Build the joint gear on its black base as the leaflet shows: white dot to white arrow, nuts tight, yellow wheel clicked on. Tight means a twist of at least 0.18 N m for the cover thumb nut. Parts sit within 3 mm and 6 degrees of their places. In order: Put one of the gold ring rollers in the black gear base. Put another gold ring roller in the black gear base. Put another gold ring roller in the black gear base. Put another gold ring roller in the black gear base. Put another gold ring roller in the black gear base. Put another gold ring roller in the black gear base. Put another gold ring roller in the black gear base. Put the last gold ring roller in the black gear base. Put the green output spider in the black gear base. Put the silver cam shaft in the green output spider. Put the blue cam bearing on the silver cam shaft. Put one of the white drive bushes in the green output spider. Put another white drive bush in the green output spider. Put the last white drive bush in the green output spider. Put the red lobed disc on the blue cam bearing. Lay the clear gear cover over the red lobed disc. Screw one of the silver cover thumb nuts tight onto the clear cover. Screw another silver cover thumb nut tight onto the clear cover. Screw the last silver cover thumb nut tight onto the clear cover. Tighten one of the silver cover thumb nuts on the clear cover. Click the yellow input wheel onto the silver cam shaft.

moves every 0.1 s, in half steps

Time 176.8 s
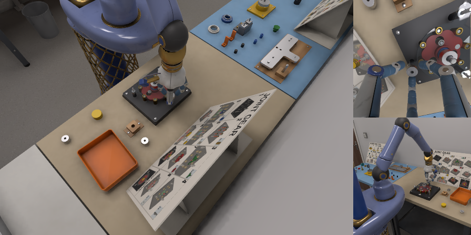C562 R502652350498600499497501600035t500474646i522512646m478512646e470530396

R500500500502436498500
R500500500500476498500
R500500500500496500500
R500500500
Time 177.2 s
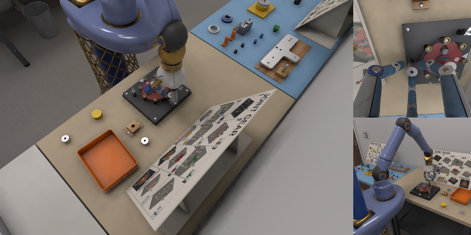C562 R502652350499600499477501597035t500474646i522512646m478512646e468530394

hold
R500500500500502500500t500502500i498499500m502499500
R500500500500504500500t500504500i496498500m504498500
R500500500500506500500t500504500m504498500
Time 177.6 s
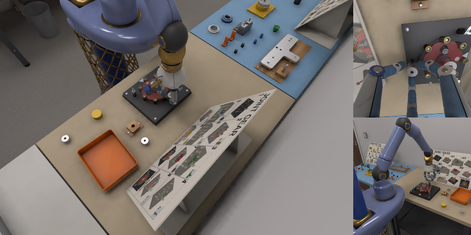C562 R502652350499600499479501598030t500477646i520511646m480511646e468530394

R500500500500508500500t500504500i496498500m504498500
R500498500500508500500t500504500i496498500m504498500
R500498500500512500500t500504500i496498500m499500500
R500500500500522500500t500502499i497499499m504497498
